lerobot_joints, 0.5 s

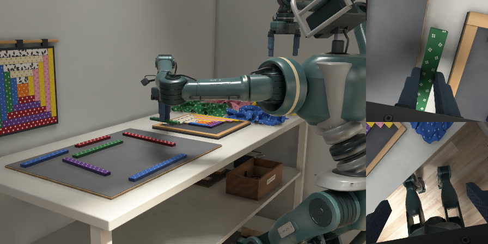R joints 140 21 -98 92 -43 99 -109, 349 -47 312, 0 0 -100, 0 -100 0, 110. L joints 82 66 -72 90 -93 101 51, 473 407 69, 0 0 -100, 47 -88 0, 21. Torso joints 258. Base. Camera -986 1066 419, 87 -44 -22, -45 -89 1
{"right_j1.pos": 140.2, "right_j2.pos": 20.9, "right_j3.pos": -98.3, "right_j4.pos": 91.9, "right_j5.pos": -43.0, "right_j6.pos": 98.9, "right_j7.pos": -108.7, "right_grip.pos": 100, "left_j1.pos": 82.2, "left_j2.pos": 65.9, "left_j3.pos": -71.7, "left_j4.pos": 89.8, "left_j5.pos": -93.4, "left_j6.pos": 101.0, "left_j7.pos": 51.1, "left_grip.pos": 19, "t1.pos": 258.0, "forward.pos": 0.0, "left.pos": 0.0, "turn_left.pos": 0.0}

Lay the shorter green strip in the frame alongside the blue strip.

{"right_j1.pos": 140.2, "right_j2.pos": 20.9, "right_j3.pos": -98.3, "right_j4.pos": 91.9, "right_j5.pos": -43.0, "right_j6.pos": 98.9, "right_j7.pos": -108.6, "right_grip.pos": 100, "left_j1.pos": 83.0, "left_j2.pos": 50.8, "left_j3.pos": -71.7, "left_j4.pos": 92.7, "left_j5.pos": -94.1, "left_j6.pos": 103.1, "left_j7.pos": 71.0, "left_grip.pos": 14, "t1.pos": 258.0, "forward.pos": 0.0, "left.pos": 0.1, "turn_left.pos": 0.0}
